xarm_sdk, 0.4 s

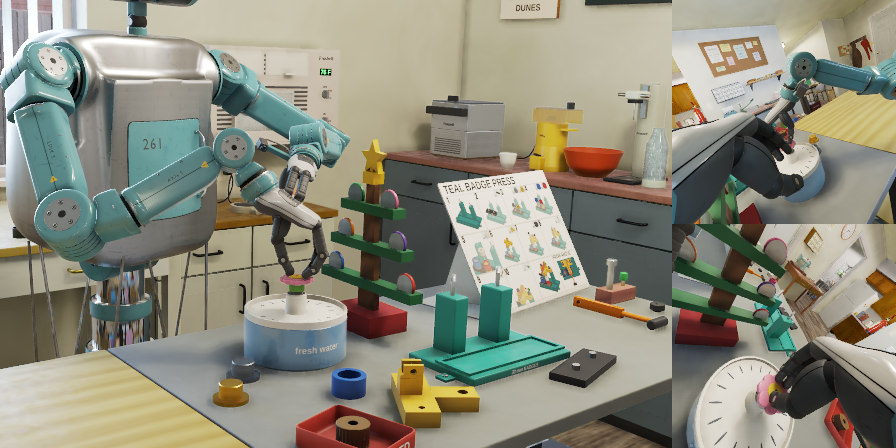R 509 -99 147, 2 1 -100, 93 36 2, 14, tips 15 33 123, 21 62 124, 4 63 124. L 379 32 207, -3 -54 -84, -73 59 -36, 33, tips 16 -23 124, 22 -71 125, 4 -71 125. Base. Camera 1276 -1241 488, -51 84 -19, 85 53 3
right.set_servo_cartesian([508.8, -99.2, 147.2, 178.7, -0.1, 111.0])
right.set_gripper_position(125)
right.move_thumb(15.0, 33.2, 122.8)
right.move_index(20.8, 62.0, 124.4)
right.move_middle(4.0, 62.5, 124.2)
left.set_servo_cartesian([379.4, 32.0, 207.1, -157.1, -24.2, -139.0])
left.set_gripper_position(293)
left.move_thumb(15.5, -22.7, 124.4)
left.move_index(21.6, -70.9, 125.4)
left.move_middle(3.6, -70.5, 125.5)
base.move(0.0, 0.0, 0.0)

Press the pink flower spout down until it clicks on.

right.set_servo_cartesian([507.2, -101.0, 144.9, 179.8, 0.1, 111.0])
right.set_gripper_position(457)
right.move_thumb(15.1, 10.3, 124.5)
right.move_index(20.9, 83.7, 125.5)
right.move_middle(4.0, 82.2, 125.5)
left.set_servo_cartesian([382.2, 31.8, 206.6, -157.2, -24.3, -138.9])
left.set_gripper_position(292)
left.move_thumb(15.4, -22.8, 124.4)
left.move_middle(3.6, -70.6, 125.4)
base.move(-0.1, 0.1, 0.0)
